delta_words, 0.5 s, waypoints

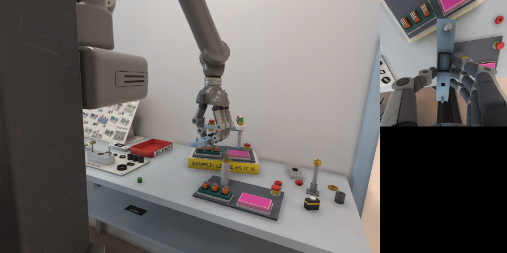R 80 209 818, 1 100 -1, 78 -1 -62, 29, tips 0 -26 174, 30 25 177, 0 26 177, -30 26 177. Base. Camera 385, 1 21 98, 100 -4 0

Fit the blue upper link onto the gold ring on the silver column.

R right 57 up 32 near 31 cw 43 close 14t500516495i500491497m500491497r500491497 B500500500
